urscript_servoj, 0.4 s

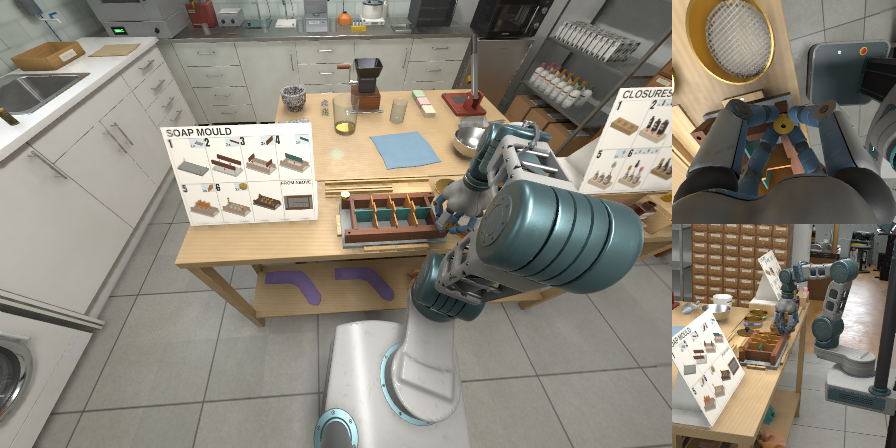R joints 11 4 -19 130 -1 69 -147, 444 -90 84, 0 0 -100, -67 74 0, 23, tips 0 -22 158, 21 0 158, 0 20 158, -21 0 158. Torso joints 521. Base. Camera 13 174 605, 59 9 -80, 15 -99 0
servoj([0.1952, 0.0708, -0.3338, 2.2635, -0.0151, 1.2110, -2.5616])
rq_move(218)
set_thumb([0.000, -0.022, 0.158])
set_index([0.021, 0.000, 0.158])
set_middle([0.000, 0.020, 0.158])
set_ring([-0.021, 0.000, 0.158])
set_torso([0.521])
set_base([0.000, 0.000, 0.0000])

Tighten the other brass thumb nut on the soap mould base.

servoj([0.1855, 0.0875, -0.3332, 2.2621, -0.0147, 1.2119, -2.5073])
rq_move(247)
set_thumb([0.000, -0.001, 0.147])
set_index([-0.010, 0.000, 0.139])
set_middle([0.000, -0.008, 0.140])
set_ring([0.009, 0.000, 0.140])
